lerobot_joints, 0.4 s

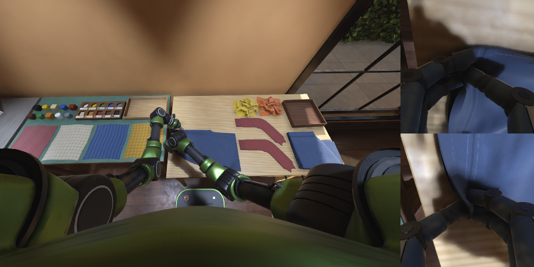R joints -46 14 74 24 -62 127, 425 170 820, 8 -9 -99, 1 -100 9, 0, tips 0 -7 141, 12 7 143, -12 8 143. L joints 4 18 67 43 -89 84, 570 170 818, 0 -6 -100, 1 -100 6, 0, tips 0 3 140, 12 -9 144, -12 -8 144. Torso joints 708. Base. Head 0 62. Camera 98 2 1694, 47 0 -88, 0 -100 0
{"right_j1.pos": -46.0, "right_j2.pos": 14.4, "right_j3.pos": 73.9, "right_j4.pos": 24.1, "right_j5.pos": -61.7, "right_j6.pos": 127.4, "right_grip.pos": 0, "right_thumb_x.pos": 0.0, "right_thumb_y.pos": -6.6, "right_thumb_z.pos": 140.7, "right_index_x.pos": 11.5, "right_index_y.pos": 7.4, "right_index_z.pos": 143.1, "right_middle_x.pos": -11.5, "right_middle_y.pos": 7.7, "right_middle_z.pos": 143.1, "left_j1.pos": 3.6, "left_j2.pos": 17.8, "left_j3.pos": 67.5, "left_j4.pos": 43.1, "left_j5.pos": -88.6, "left_j6.pos": 84.3, "left_grip.pos": 0, "left_thumb_x.pos": 0.0, "left_thumb_y.pos": 3.4, "left_thumb_z.pos": 139.7, "left_index_x.pos": 11.5, "left_index_y.pos": -8.8, "left_index_z.pos": 144.2, "left_middle_x.pos": -11.5, "left_middle_y.pos": -8.1, "left_middle_z.pos": 144.3, "t1.pos": 707.7, "forward.pos": 0.0, "left.pos": 0.0, "turn_left.pos": 0.0, "pan.pos": -0.1, "tilt.pos": 62.0}

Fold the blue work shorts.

{"right_j1.pos": -45.6, "right_j2.pos": 13.7, "right_j3.pos": 75.6, "right_j4.pos": 24.5, "right_j5.pos": -62.5, "right_j6.pos": 127.2, "right_grip.pos": 0, "right_thumb_x.pos": 0.0, "right_thumb_y.pos": 13.9, "right_thumb_z.pos": 127.8, "right_index_x.pos": 11.5, "right_index_y.pos": -9.6, "right_index_z.pos": 134.7, "right_middle_x.pos": -11.5, "right_middle_y.pos": -9.0, "right_middle_z.pos": 134.8, "left_j1.pos": 3.1, "left_j2.pos": 17.5, "left_j3.pos": 68.7, "left_j4.pos": 42.7, "left_j5.pos": -89.0, "left_j6.pos": 85.4, "left_grip.pos": 0, "left_thumb_x.pos": 0.0, "left_thumb_y.pos": -15.6, "left_thumb_z.pos": 128.6, "left_index_x.pos": 11.5, "left_index_y.pos": 10.8, "left_index_z.pos": 134.5, "left_middle_x.pos": -11.5, "left_middle_y.pos": 10.7, "left_middle_z.pos": 134.7, "t1.pos": 707.5, "forward.pos": 0.1, "left.pos": 0.0, "turn_left.pos": 0.0, "pan.pos": -0.1, "tilt.pos": 62.0}
